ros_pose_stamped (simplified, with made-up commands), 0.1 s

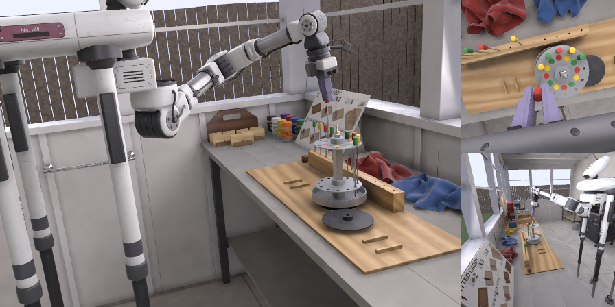R 752 -56 1173, 18 0 -98, 0 -100 0, 13. Base. Camera 111 -1238 1376, 25 93 -26, 96 -28 -8
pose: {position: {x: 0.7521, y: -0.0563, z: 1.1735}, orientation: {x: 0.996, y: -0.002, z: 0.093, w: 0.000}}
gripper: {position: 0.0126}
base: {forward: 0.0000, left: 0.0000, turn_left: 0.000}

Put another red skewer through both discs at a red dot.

pose: {position: {x: 0.7511, y: -0.0562, z: 1.1295}, orientation: {x: 0.996, y: -0.002, z: 0.093, w: 0.001}}
gripper: {position: 0.0076}
base: {forward: -0.0001, left: -0.0002, turn_left: 0.000}
